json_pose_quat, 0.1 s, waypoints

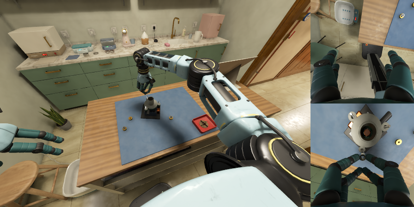R 618 -231 151, 1 0 -100, -23 97 0, 11, tips 19 -13 130, 19 15 130, -19 6 130, -19 -6 131. L 352 213 296, 0 0 -100, 0 -100 0, 112, tips 19 66 131, 19 -66 131, -19 -66 131, -19 66 131. Base. Head -28 47. Camera 125 -38 585, 60 -33 -73, -47 -88 0
{"right": {"position": [0.618, -0.231, 0.151], "rotation": [0.003, -0.117, 0.993, -0.001], "gripper": 0.011, "thumb": [0.019, -0.013, 0.130], "index": [0.019, 0.015, 0.130], "middle": [-0.019, 0.006, 0.130], "ring": [-0.019, -0.006, 0.131]}, "left": {"position": [0.352, 0.213, 0.296], "rotation": [0.000, 1.000, 0.000, -0.001], "gripper": 0.112, "thumb": [0.019, 0.066, 0.131], "index": [0.019, -0.066, 0.131], "middle": [-0.019, -0.066, 0.131], "ring": [-0.019, 0.066, 0.131]}, "base": [0.000, 0.000, 0.000], "head": [-0.494, 0.812]}

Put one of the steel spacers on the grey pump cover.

{"right": {"position": [0.618, -0.230, 0.149], "rotation": [0.000, -0.121, 0.993, -0.001], "gripper": 0.000, "thumb": [0.019, -0.009, 0.129], "index": [0.019, 0.010, 0.128], "middle": [-0.019, -0.001, 0.128], "ring": [-0.019, 0.000, 0.127]}, "left": {"position": [0.353, 0.213, 0.295]}, "head": [-0.491, 0.812]}
